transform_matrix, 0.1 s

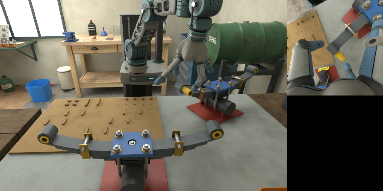R 593 201 225, -19 -9 -98, 88 42 -21, 94, tips 0 -57 158, 124 0 138, 0 57 158, -124 0 138. Base. Camera 1216 36 487, -89 1 -46, 2 100 -2
matrix: -0.429 0.884 -0.186 0.593 0.903 0.419 -0.093 0.201 -0.005 -0.208 -0.978 0.225; gripper: 0.094; thumb: 0.000 -0.057 0.158; index: 0.124 0.000 0.138; middle: 0.000 0.057 0.158; ring: -0.124 0.000 0.138
base: 0.000 0.000 0.000

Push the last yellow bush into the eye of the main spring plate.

matrix: -0.429 0.882 -0.193 0.593 0.903 0.420 -0.089 0.201 0.003 -0.212 -0.977 0.217; index: 0.123 0.000 0.138; ring: -0.123 0.000 0.139
